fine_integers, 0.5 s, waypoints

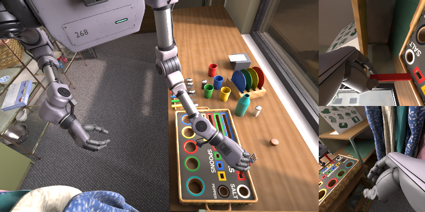R 177 -156 273, 9 72 -69, 96 -25 -14, 26, tips 15 26 125, 22 67 125, 5 67 125, -13 68 122, -33 68 109. L 527 283 192, 47 69 -55, -88 38 -27, 2, tips 15 -35 124, 22 -60 125, 5 -45 63, -12 -43 55, -28 -40 51. Base. Camera 603 -73 851, -60 24 -77, 48 87 -9
17675,-15587,27314,-19869,-14429,-7213,2614,1522,2603,12452,2230,6742,12532,500,6691,12540,-1262,6778,12181,-3253,6833,10946,52688,28334,19182,-13200,17330,3732,227,1465,-3518,12409,2159,-5994,12527,500,-4497,6252,-1183,-4336,5542,-2766,-3975,5096,0,0,0

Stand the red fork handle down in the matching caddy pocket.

17665,-15574,27314,-19862,-14427,-7209,2583,1528,2563,12450,2227,6718,12557,500,6719,12543,-1298,6769,12185,-3238,6838,10943,53404,28283,18658,-13161,17302,3695,0,2046,-5912,11459,1965,-3660,11441,500,-4468,6302,-1163,-4345,5542,-2745,-3983,5089,-33,18,1
